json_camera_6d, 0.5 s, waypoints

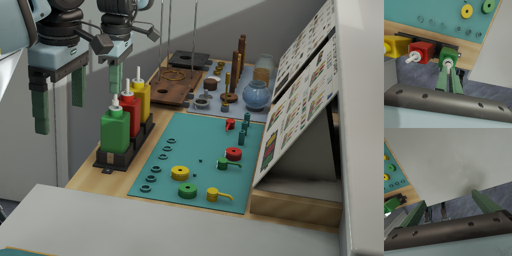R -213 -26 978, -7 90 42, -30 39 -87, 110. L -178 -95 1399, -7 90 43, -20 41 -89, 7. Base. Camera 717, 6 -90 -43
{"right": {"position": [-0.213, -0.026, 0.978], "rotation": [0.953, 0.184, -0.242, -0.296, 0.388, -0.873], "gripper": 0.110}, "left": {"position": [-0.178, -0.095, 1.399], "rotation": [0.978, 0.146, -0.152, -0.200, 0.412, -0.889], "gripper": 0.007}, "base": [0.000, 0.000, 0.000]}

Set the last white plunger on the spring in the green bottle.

{"right": {"position": [-0.213, -0.026, 0.978], "rotation": [0.953, 0.184, -0.242, -0.296, 0.388, -0.873], "gripper": 0.110}, "left": {"position": [-0.179, -0.087, 1.403], "rotation": [0.977, 0.146, -0.152, -0.200, 0.411, -0.889], "gripper": 0.000}, "base": [0.000, 0.000, 0.000]}
